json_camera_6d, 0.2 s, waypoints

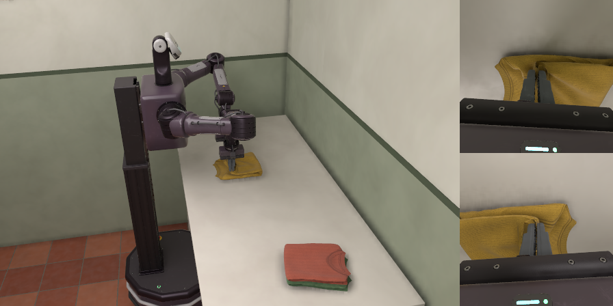R 8 72 1973, 0 80 61, -99 10 -13, 2. L -12 1 2097, 4 93 37, 99 -10 14, 4. Base. Camera 1087, -2 -87 -49
{"right": {"position": [0.008, 0.072, 1.973], "rotation": [0.167, 0.597, -0.785, -0.986, 0.101, -0.133], "gripper": 0.002}, "left": {"position": [-0.012, 0.001, 2.097], "rotation": [-0.163, -0.359, 0.919, 0.986, -0.099, 0.136], "gripper": 0.004}, "base": [0.000, 0.000, 0.000]}

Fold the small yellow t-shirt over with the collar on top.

{"right": {"position": [0.002, 0.075, 1.973], "rotation": [0.167, 0.597, -0.785, -0.986, 0.099, -0.134], "gripper": 0.000}, "left": {"position": [-0.013, 0.004, 2.098], "rotation": [-0.164, -0.359, 0.919, 0.986, -0.099, 0.137], "gripper": 0.000}, "base": [0.000, 0.000, 0.000]}
